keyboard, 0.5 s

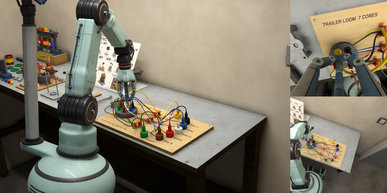R -119 700 1687, 1 99 -10, 12 -10 -99, 3, tips 0 -9 146, 8 5 147, -8 6 147. Base. Camera 782, -2 38 92, 100 5 0

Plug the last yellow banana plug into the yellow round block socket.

> f2 x3 thumb 0 9 -5 index -11 -6 -8 middle 12 -6 -7
